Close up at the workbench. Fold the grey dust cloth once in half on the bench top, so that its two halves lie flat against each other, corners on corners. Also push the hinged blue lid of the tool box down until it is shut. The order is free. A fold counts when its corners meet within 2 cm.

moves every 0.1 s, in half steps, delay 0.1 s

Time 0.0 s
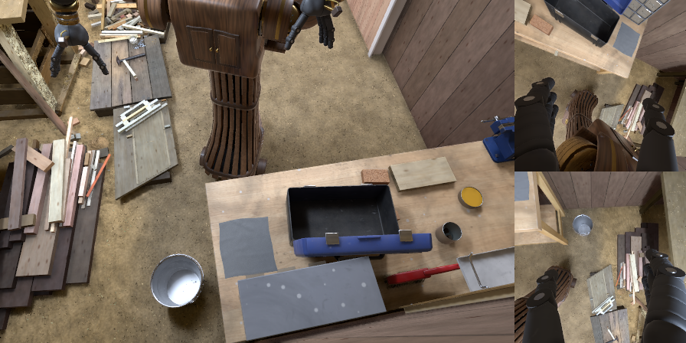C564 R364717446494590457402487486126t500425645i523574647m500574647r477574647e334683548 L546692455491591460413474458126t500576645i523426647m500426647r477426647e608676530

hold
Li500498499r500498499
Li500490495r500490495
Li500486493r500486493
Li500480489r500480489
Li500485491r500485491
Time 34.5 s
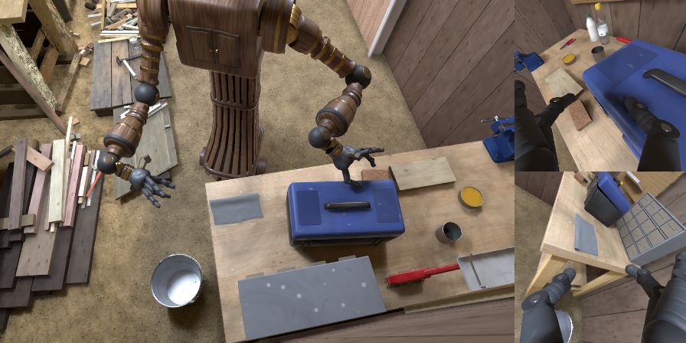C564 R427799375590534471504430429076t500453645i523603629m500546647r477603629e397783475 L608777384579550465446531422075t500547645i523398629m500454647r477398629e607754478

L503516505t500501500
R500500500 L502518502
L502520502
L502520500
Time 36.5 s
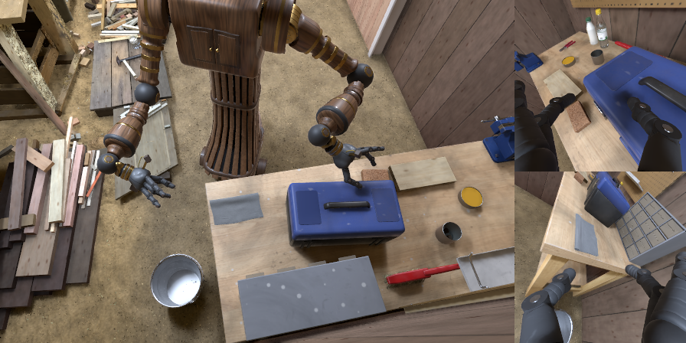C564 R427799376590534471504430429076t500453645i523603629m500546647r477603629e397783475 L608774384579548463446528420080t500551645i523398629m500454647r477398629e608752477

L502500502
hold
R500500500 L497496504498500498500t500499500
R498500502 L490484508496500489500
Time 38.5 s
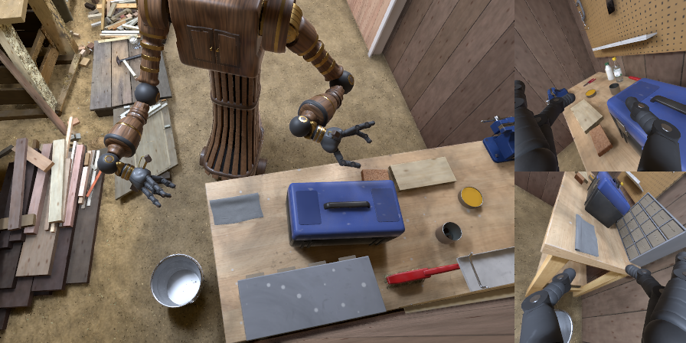C564 R427799376590534471504430429076t500453645i523603629m500546647r477603629e397783475 L600757396592508461461540417077t500548645i523398629m500454647r477398629e596771486

hold
hold
L502498502
L502498502
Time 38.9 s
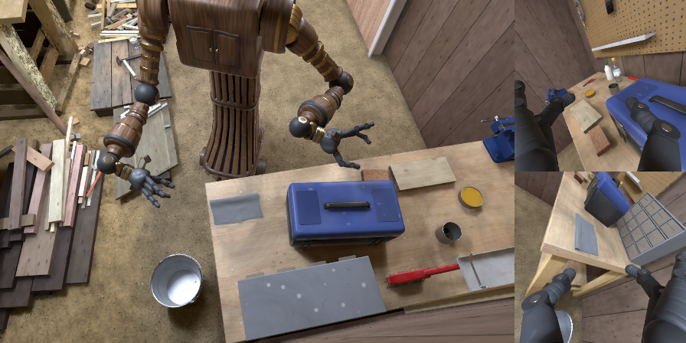C564 R427799376590534471504430429076t500453645i523603629m500546647r477603629e397783475 L600757395592508461461540417077t500548645i523398629m500454647r477398629e596771485

hold
R500500500
hold
hold
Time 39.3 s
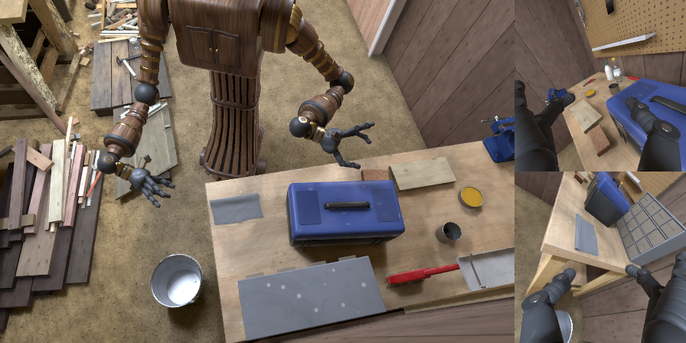C564 R427799376590534471504430429076t500453645i523603629m500546647r477603629e397783475 L600757395592508461461540417077t500548645i523398629m500454647r477398629e596771485

L500500500
hold
hold
hold
hold
hold
hold
hold
hold
hold
hold
hold
R500498502
L500498502
R502500498 L500500500
hold
hold
hold
hold
hold
hold
hold
R498498502
hold
hold
hold
hold
hold
hold
hold
hold
L502498502
hold
R498500500
hold
hold
hold
hold
hold
hold
R502500500
hold
hold
hold
hold
hold
hold
hold
hold
hold
hold
hold
hold
L502500500
hold
hold
hold
hold
hold
R498500502 L498500500
hold
hold
hold
hold
R500498502
L502498502
R500498502 L500498500
R500500500 L496500497
L496500497
R498500500
hold
hold
hold
R502500500
hold
hold
hold
hold
hold
hold
R502498502 L502498502
hold
hold
hold
hold
hold
hold
hold
hold
hold
hold
R500498502
hold
R500498502 L500498500
R498500500 L497500495
hold
R498500500
hold
hold
hold
hold
hold
hold
hold
hold
hold
L501498504
L503500505
hold
hold
L500498500
done
